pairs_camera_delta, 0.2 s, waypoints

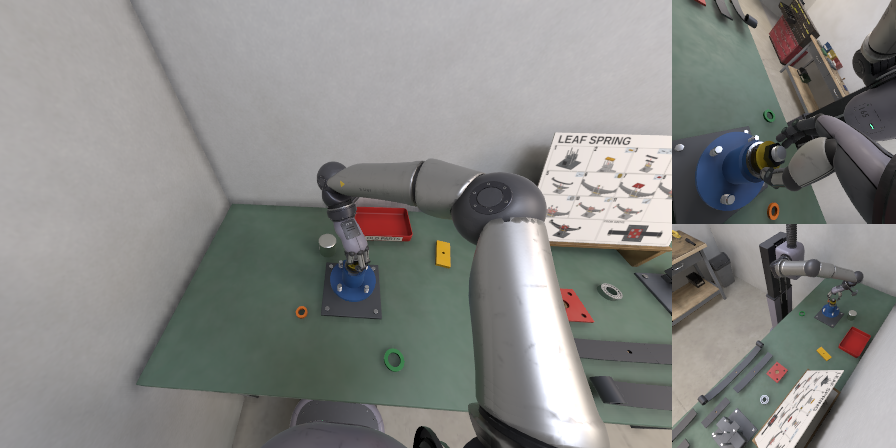R 47 82 550, 0 66 75, 43 68 -59, 39, tips 12 14 104, 20 65 105, 6 65 105, -8 33 55. Base. Head 4 49. Camera 645, 0 -66 -75

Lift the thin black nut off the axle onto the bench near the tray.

position x=+0 y=+0 z=-1 rotation rx=-0.1 ry=+23.9 rz=+26.8 grip=-2 thumb thumb_x=+0 thumb_y=+3 thumb_z=+0 index index_x=+0 index_y=-3 index_z=+0 middle middle_x=-1 middle_y=-3 middle_z=+0 ring ring_x=+0 ring_y=+0 ring_z=+0 | base forward=+0 left=+0 turn_left=+0.0
